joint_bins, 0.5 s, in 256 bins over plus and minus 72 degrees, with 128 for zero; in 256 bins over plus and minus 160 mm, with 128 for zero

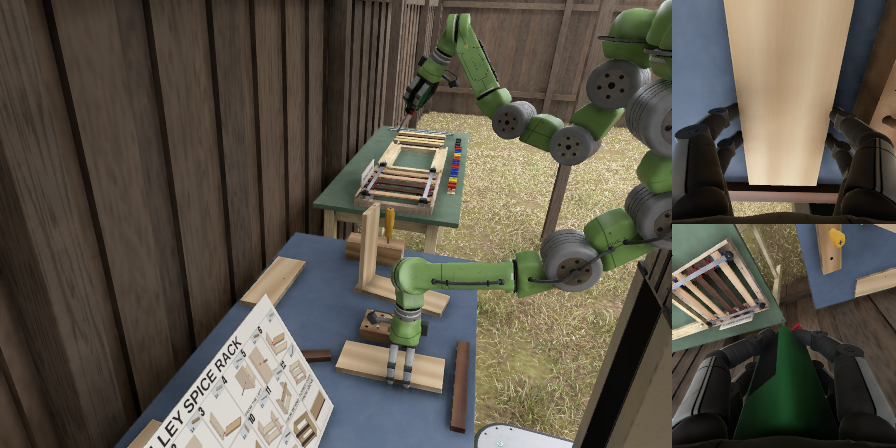R joints 25 20 68 55 117 153 20, 591 -433 517, 44 -19 -88, 33 94 -4, 18, tips 19 -16 145, 18 18 145, -18 18 145, -18 -18 145. L joints 3 -12 47 44 151 95 -120, 465 216 19, -1 0 -100, 3 -100 0, 94, tips 18 56 147, 18 -54 147, -18 -54 147, -18 56 147. Torso joints 838. Base. Camera 377 1060 790, 27 -86 -43, -95 -31 3

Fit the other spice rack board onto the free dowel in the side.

128 128 128 128 128 128 128 6 128 128 128 128 128 128 128 128 128 128 128 128 110 116 142 145 112 135 145 159 128 128 128 128 128 128 128 128 128 128 128 128 128 128 128 128
